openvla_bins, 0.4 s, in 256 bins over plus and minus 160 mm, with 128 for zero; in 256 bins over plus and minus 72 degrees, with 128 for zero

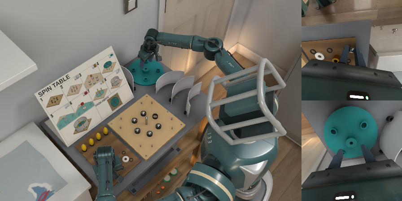R -25 -203 1668, -15 50 85, -68 58 -46, 56. L -176 328 1324, -2 61 79, -89 35 -29, 19. Base. Camera 1282, 2 -60 -80

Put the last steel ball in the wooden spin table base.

128 128 128 128 128 128 131 128 124 123 128 128 128 0 128 128 128
